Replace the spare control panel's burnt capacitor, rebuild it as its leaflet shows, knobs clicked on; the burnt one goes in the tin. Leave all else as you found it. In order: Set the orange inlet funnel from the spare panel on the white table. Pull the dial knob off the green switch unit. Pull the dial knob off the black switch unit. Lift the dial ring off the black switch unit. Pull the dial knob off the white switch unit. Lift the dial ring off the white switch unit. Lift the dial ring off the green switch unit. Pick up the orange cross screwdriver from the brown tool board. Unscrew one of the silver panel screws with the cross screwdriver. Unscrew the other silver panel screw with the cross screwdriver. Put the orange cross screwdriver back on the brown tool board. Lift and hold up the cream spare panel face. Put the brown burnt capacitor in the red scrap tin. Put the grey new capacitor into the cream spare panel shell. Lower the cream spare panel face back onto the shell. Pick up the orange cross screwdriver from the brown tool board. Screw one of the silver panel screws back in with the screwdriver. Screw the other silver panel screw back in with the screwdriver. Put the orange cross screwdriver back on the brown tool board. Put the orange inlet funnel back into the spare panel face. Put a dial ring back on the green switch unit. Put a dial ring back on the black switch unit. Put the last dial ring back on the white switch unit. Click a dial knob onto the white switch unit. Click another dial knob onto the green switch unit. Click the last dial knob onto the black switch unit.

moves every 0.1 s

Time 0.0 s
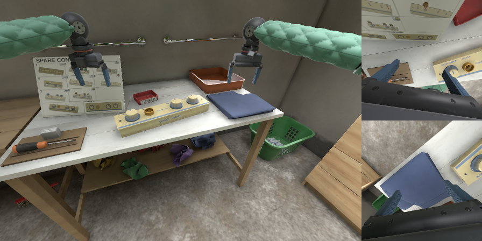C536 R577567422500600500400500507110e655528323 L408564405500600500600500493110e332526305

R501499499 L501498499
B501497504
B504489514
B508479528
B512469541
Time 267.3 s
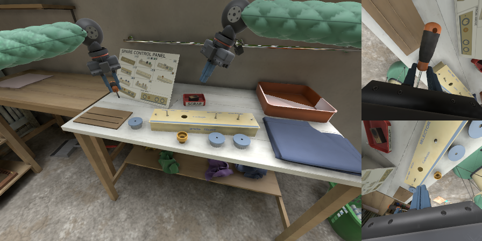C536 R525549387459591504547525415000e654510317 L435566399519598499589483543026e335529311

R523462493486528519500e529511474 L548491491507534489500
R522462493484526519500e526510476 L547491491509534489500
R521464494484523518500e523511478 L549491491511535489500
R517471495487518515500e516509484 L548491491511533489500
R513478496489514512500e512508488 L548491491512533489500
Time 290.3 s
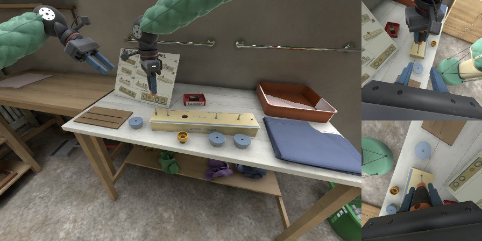C536 R474565394500600500456500590033e572465327 L435543393571571494492500400044e327550301

R501497498500492500500e503514512
R501493498500483500500e512523518
R501493498500468500500
R502495498500453500500e515531523
R502498497500446500500e513531522
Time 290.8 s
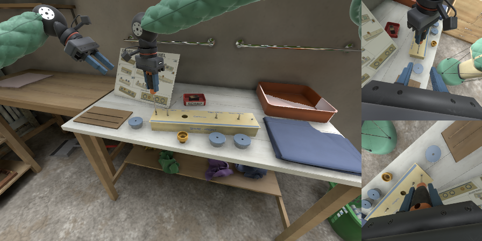C536 R474564394500600500415500552033e580473333 L435543392570571494492500400044e326550301

R502499498500444500500e511532521
R501499498500443500500e509532520
R502498498500444500500
R502498498499445500500e506530518
R502499499499445500500e503528516
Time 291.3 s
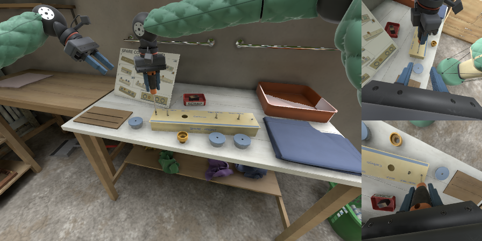C536 R474564393500600500412500453033e588487341 L435543392570571494492500400044e326550301

R502499500500444500500
R502499500500444500500e503529515
R502499500500445500500e501526513
R502498499500444500500e500525512
R501499499500445500500e499525511
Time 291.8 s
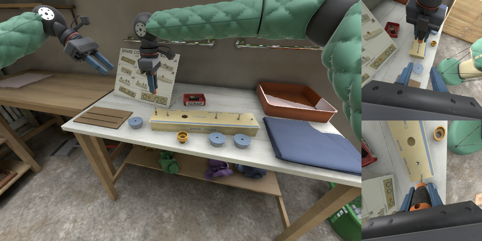C536 R475564394500600500497500400033e592499346 L434543392571571494492500400044e326550301

R501499500500444500500
R501499500500444500500e498525511
R501499501500444500500e497521509
R500498500500445500500
R500499500500444500500e495522509
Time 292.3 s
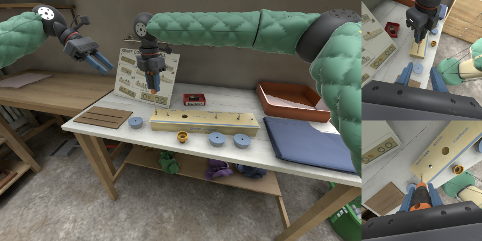C536 R475564394501600500585499447033e594510350 L434543392571571494492500400044e326550301

R500498500500445501500
R500498499500445501500e494519508
R500499499500444500500
R499499499500448500500e492517507
R500503499500468500500
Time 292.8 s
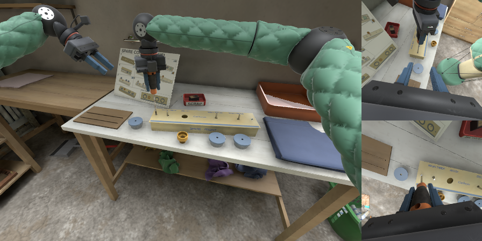C536 R474564395500600500591500541033e594518353 L434543392571571494492500400044e326550300

R501505499500491500500
R502503499500521500500
R502501499501543500500e496494499
R502501499501554500500
R502501499501555499500e494489498
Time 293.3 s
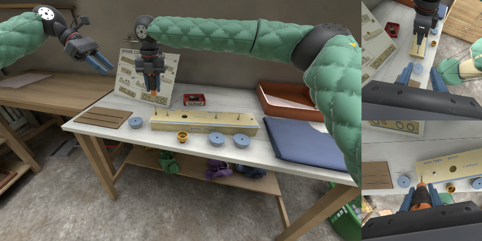C536 R475565395500600500599500484033e594516353 L434543392571571494492500400044e326550301

R502501499500556499500e494487497
R502501498501556500500
R502501498501555500500e494487497
R501501498501557499500
R501501498501558499500e491484496
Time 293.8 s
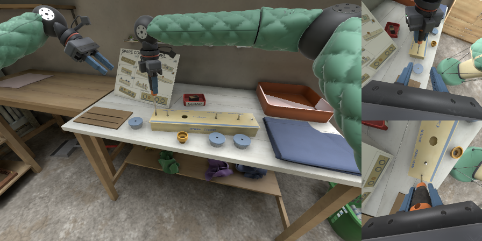C536 R475566394500600500536500407033e594508350 L434544392571571494492500400044e326550301

R501501498501557499500e491483495
R501501498500558500500e491484495
R500501498501558499500
R500501498501558499500e488483494
R500501498501558500500e487481493
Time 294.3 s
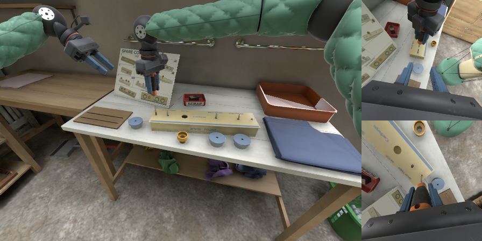C536 R475565394500600499435499424033e591496345 L434543392571571494492500400044e326550301

R500501498501558500500e486480493
R500501498500556499500e484481493
R499501499500558499500
R499501499500558499500e481481492
R500501499501557500500e480479490
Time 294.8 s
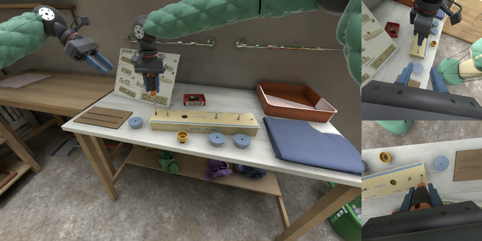C536 R474566394500600499402500520033e586484339 L434544392571571494492500400044e326550301

R500501499501557500500e479479489
R500501500501557500500
R500501500500558499500e475480489
R501501500501540499500
R501501499501517500500
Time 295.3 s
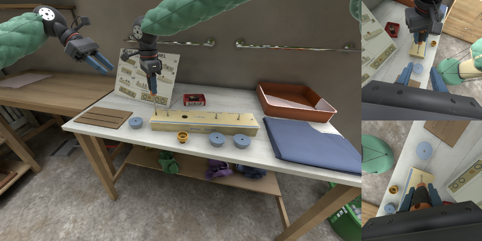C536 R474566394500600500454500589033e578471332 L434544392571571494492500400044e327550301

hold
hold
R501497498501493500500
R500493498501484500500
R501492497500468500500e504517512
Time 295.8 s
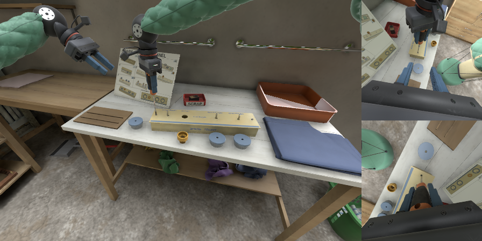C536 R474564394500600500440500580033e579472332 L435543392571571494492500400044e327550301

R502496497500453500500e508524517
R502498498500445500500e511531521
R502498498500445500500e510531520
R502499498500444500500
R502499498500444500500e507530518
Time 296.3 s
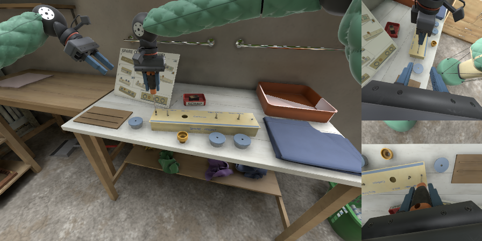C536 R474564393500600500400500491033e587484339 L435543392570571494492500400044e326550301

R502499498500445500500
R502498499500445500500e503528515
R503499499500444500500
R502498499500445500500e501526513
R502499500500445500500
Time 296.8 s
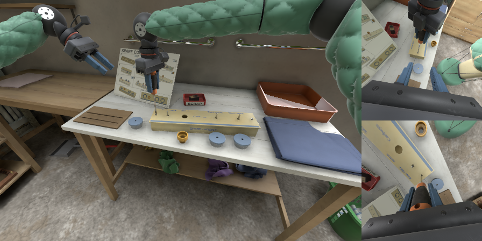C536 R475564393500600500457500409033e592496345 L434543392571571494492500400044e326550301

R502499501500444500500e499525512
R502499500500445500500
R501498500500444500500e497524511
R501499500500443500500
R500499500500444500500e495522510
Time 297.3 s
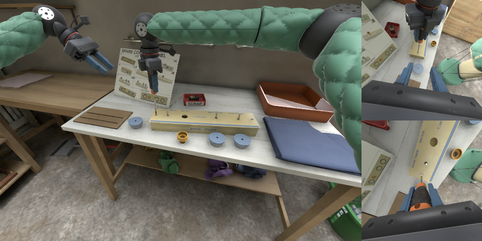C536 R475564394500600500557500418033e594508349 L434543392571571494492500400044e326550301

R500499500500445500500
R499498500500445500500e494519508
R500499500500443500500
R500498499500445500500e494518507
R500499499500444501500
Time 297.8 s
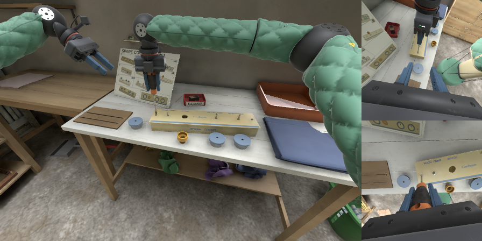C536 R475564394501600500600499507033e594517352 L434544392571571494492500400044e326550300

R499499499500448501500e494517506
R500503499500468500500
R500504499501491500500
R501503499501521500500
R502501499500543500500e495496500
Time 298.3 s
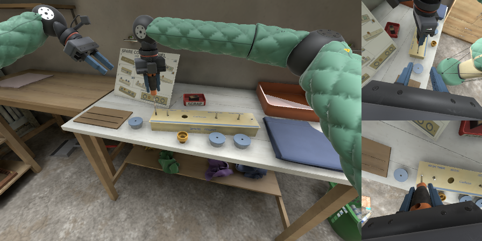C536 R474566395501600500597499524033e594520354 L434543392571571494492500400044e326550301

R503501499500553500500e497491498
R503501499500556500500
R502501498500556500500e495490498
R502501498500556499500
R501501497501555499500e494487497
